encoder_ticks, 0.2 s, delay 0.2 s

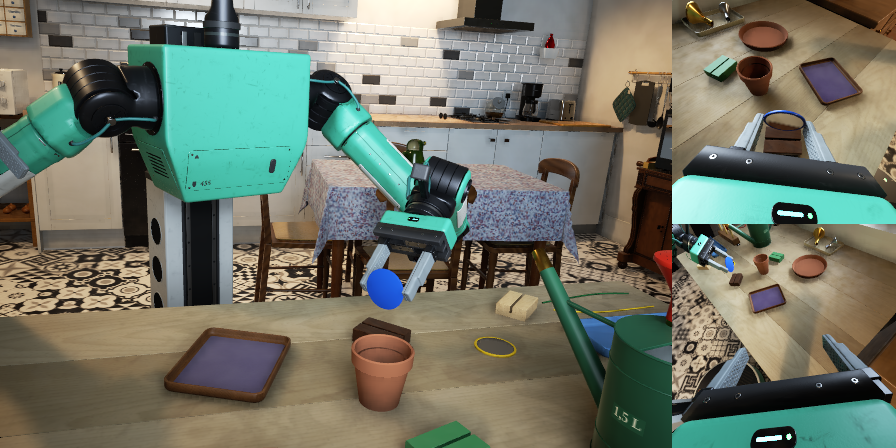R joints -31 46 78 136 -75 93 -19, 316 -473 229, 65 40 -65, 54 -84 3, 110. L joints 45 23 -44 103 -114 67 -22, 615 -23 87, 26 -75 -61, -96 -28 -7, 59. Torso joints 608. Base. Camera 1143 -542 379, -76 60 -27, 61 79 5
1694,2576,2931,3594,1196,3111,1832,110,2562,2307,1551,3223,750,2811,1795,59,608,0,0,2048

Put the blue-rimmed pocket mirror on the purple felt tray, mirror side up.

1694,2576,2931,3594,1196,3111,1832,110,2638,2281,1495,3195,776,2861,1654,49,608,0,0,2048
